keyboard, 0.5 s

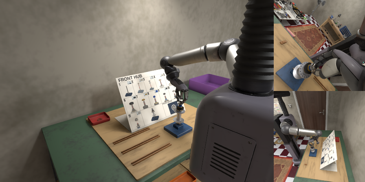R 217 364 782, 0 100 -1, 60 0 -80, 13, tips 13 24 105, 20 49 106, 5 49 106, -8 34 55. Base. Camera 549, 0 37 93, 100 1 0

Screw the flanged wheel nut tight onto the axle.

> f1 e31 x13 thumb 1 14 -4 index -1 -4 -2 middle -1 -4 -3 ring 0 0 -2
